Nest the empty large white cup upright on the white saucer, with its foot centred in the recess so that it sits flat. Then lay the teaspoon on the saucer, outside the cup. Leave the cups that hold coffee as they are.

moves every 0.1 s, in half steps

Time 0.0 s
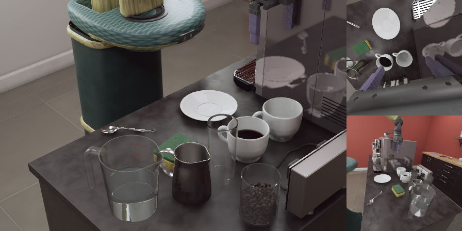C533 R554641545500600501575500566110e505552598

hold
R496510493500490500500
R493524480500472500500
R493540468500458500500
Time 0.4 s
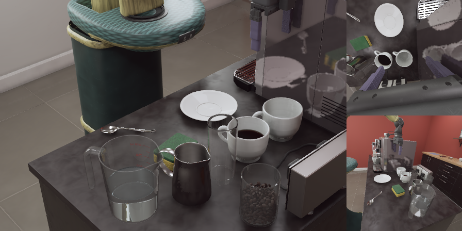C533 R553645542500600500566500576110e505553596

R499550463500450500500
R511556467500446500500
R520562471500446500500
R526566475499446499500
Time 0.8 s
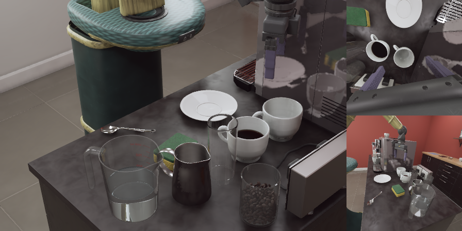C533 R556658535500600501530499595110e508559585

R527568479499446499500
R525568483497454500500
R519568488499466501500
R513560494500480500500
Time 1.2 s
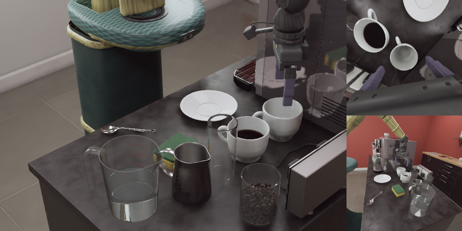C533 R560673532499600500499500600110e513569576

R506548495
R501530499
R500512500
R500502500
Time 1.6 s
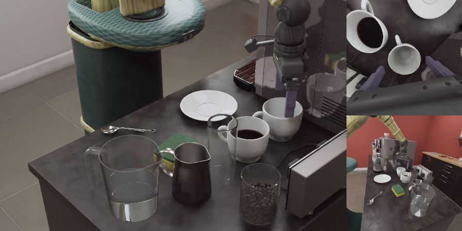C533 R561679531500600500498500600110e515572573

hold
hold
R499500501
R500512503
R501526501
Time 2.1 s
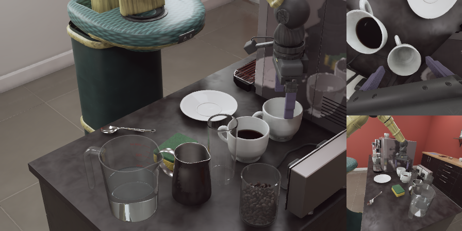C533 R561681531500600500498500600110e515573573

R500536500
R500538500
R500532500
R499526501
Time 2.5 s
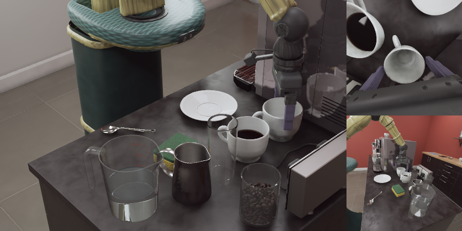C533 R561687531500600500498500600110e517577571

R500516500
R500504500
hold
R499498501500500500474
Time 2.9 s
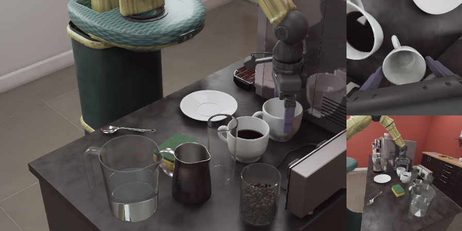C533 R561689531500600500498500600110e518578570

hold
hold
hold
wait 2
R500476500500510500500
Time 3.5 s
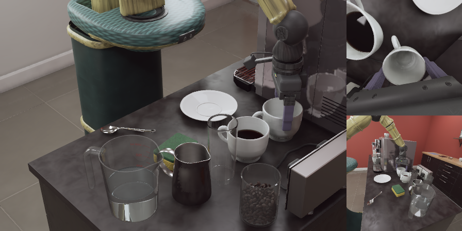C533 R561689531500600500499500600093e518578570

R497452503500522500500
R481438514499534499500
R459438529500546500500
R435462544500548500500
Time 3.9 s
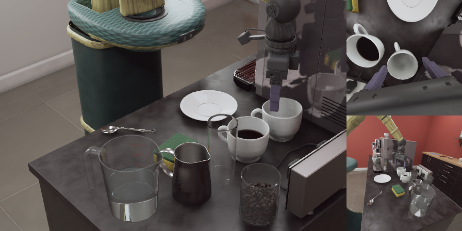C533 R555677535500600499528500596094e514569577

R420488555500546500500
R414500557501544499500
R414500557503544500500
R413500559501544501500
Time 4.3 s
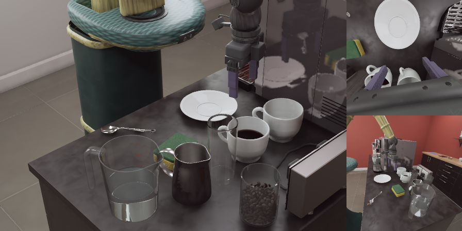C533 R536676548500600500558500581088e506558587

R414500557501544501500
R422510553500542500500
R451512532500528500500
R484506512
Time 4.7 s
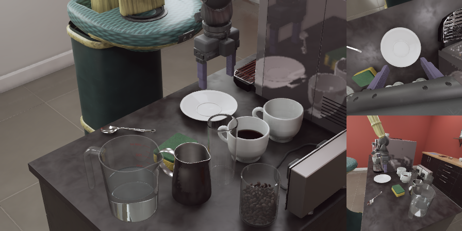C533 R523678557501600500577500564084e501553593

R500500500
R500500500500500500503
R512496492500492500500
R531492478500476500506
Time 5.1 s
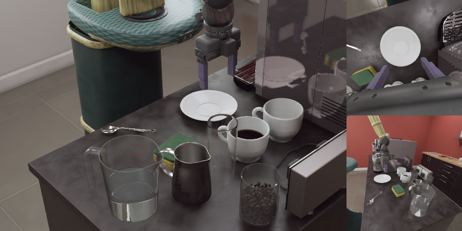C533 R525677556500600500574500567093e501553593

R555486462500460500500
R569482452500450500506
R575480446500444500500
R580480445499442501506
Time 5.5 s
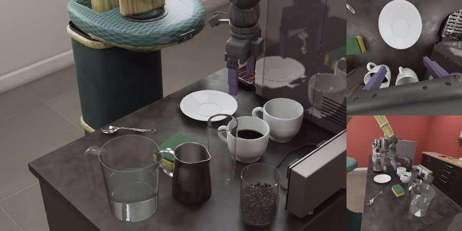C533 R540674545500600500543500590105e504557587

R581482444499442501500
R581484444500442500505
R574496448500446500500
R559512455500450500500
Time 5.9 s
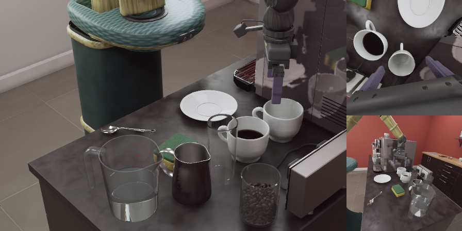C533 R557672534500600500501500600110e510565578

R541526471500464500500
R524534484499484499500
R510528494499496499500
R501514499
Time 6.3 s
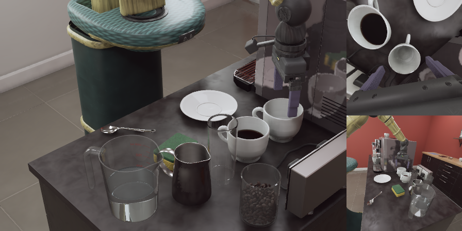C533 R561678530500600500489500599110e514573573

hold
R499500501
hold
hold
R500514503
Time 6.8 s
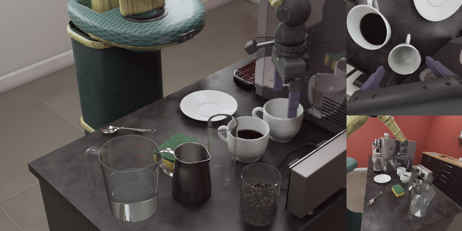C533 R561678530500600500489500599110e514573572

R500530503
R501538501
R500536500
R500532500
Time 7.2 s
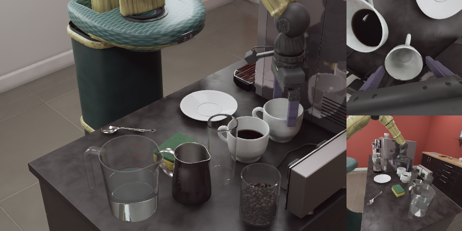C533 R561686531500600500490500599110e516576570

R500528500
R500516500
hold
hold
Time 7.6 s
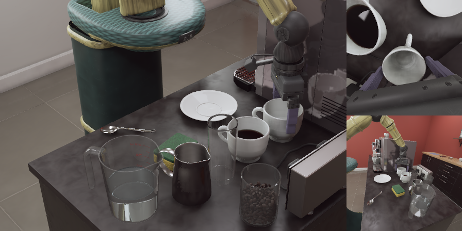C533 R561690531500600500489500599110e517578569

R499498501500500500474
hold
hold
hold
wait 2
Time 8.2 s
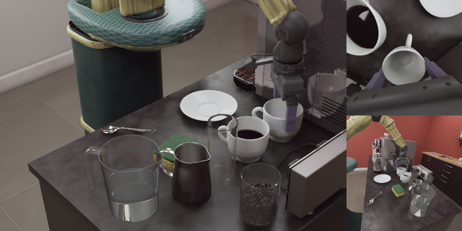C533 R561689531500600500489500599094e517578569

R500476500500506500500
R497452503500514500500
R481438514500522500500
R457438530500530500500
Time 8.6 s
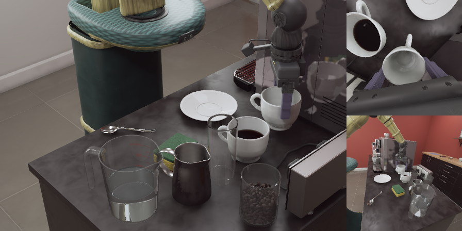C533 R558680533500600500502500600094e515573573

R435458544500532500500
R420484555500530500500
R414498557500528500500
R413498559500528500500
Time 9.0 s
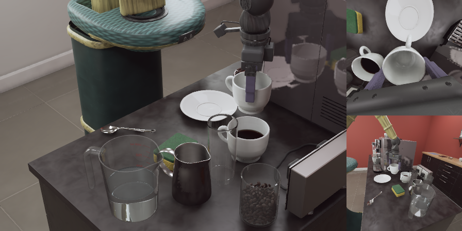C533 R541677544501600500525500597094e506561582

R413498559501528501500
R414500560501528501500
R420508555500526500500
R431518548500524500500
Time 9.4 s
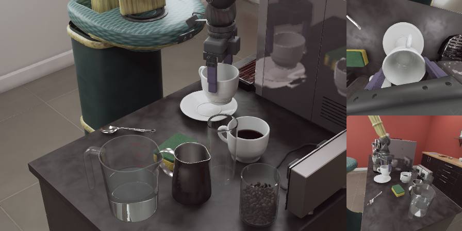C533 R523678557500600499544500590094e498553590

R456528531501516501500
R479532513
R494522502
hold
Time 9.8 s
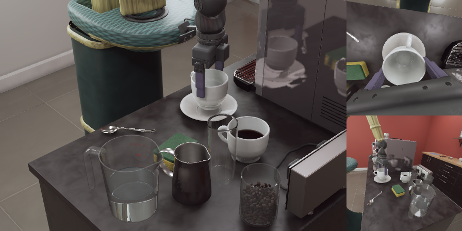C533 R519684559500600500549500587094e499554589

R499498501
hold
hold
R499508501
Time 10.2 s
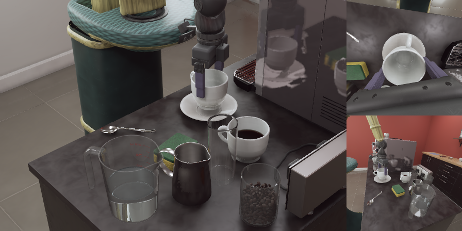C533 R519684559500600500549500587094e499554588

R496516504
R494516502
R497510500
R500506500
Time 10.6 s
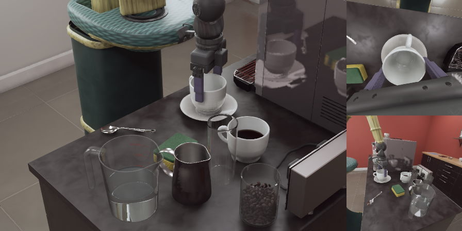C533 R518687560500600500549500587094e500556586

R500506500
hold
hold
R500498500
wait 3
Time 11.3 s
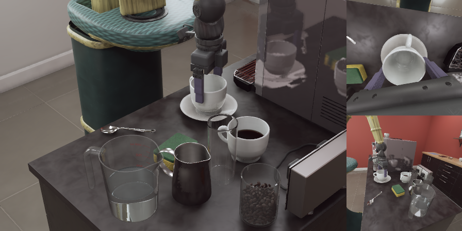C533 R518688560500600500549500587094e500557586

R500500500500500500516
hold
hold
hold
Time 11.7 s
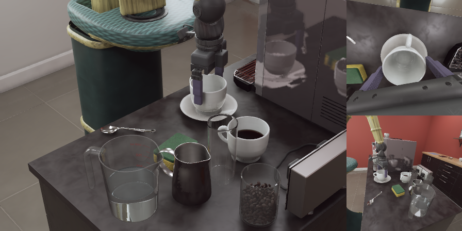C533 R518688560500600500549500587110e501557585

R499492501
R499474501
R496454498
R488434495
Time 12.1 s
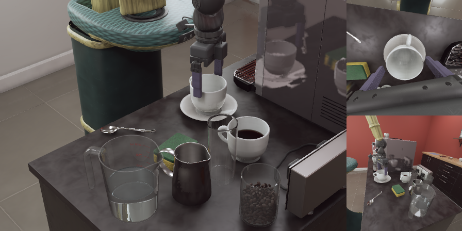C533 R517681559500600500549500587110e498554589

R474432489500494500500
R449454476500480500500
R428480465500472500495
R418502458500468500500
